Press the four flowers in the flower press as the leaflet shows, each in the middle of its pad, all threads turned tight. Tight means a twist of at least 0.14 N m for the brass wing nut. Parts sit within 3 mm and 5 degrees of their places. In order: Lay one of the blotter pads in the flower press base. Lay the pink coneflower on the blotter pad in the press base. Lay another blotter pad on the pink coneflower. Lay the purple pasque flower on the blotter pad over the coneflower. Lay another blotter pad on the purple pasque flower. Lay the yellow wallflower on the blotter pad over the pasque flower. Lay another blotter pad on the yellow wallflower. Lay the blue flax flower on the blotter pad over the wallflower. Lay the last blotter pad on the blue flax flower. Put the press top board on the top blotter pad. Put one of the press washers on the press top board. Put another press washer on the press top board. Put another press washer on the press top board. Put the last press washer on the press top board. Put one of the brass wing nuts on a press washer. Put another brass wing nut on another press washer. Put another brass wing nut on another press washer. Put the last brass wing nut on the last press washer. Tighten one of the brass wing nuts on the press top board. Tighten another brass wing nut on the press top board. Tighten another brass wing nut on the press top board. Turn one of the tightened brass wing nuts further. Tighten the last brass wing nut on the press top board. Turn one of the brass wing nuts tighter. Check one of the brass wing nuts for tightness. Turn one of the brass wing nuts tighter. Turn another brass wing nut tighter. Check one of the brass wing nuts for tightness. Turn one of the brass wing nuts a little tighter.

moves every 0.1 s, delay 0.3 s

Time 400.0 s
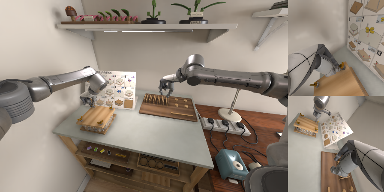C534 R532586377496600503427494568012t515530634i516571636m507547580r489543571e628542310 L409615387494600500598506479000t517456634i518444636m507452568r489453560e402545303 E483534

L499500500500500500500t503462479
L498500500t503462479
Lt503462479
Lt503462479
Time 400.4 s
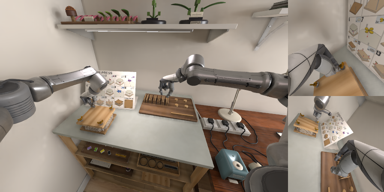C534 R532586377496600503427494568012t515530634i516571636m507547580r489543571e628542310 L409615387494600500598506479000t518456634i518444636m507452568r489453560e403545303 E483534

L499501498t503462479
L499502498t503462479
L499502498500501500500t503462479
L499502499500506500500t503462479
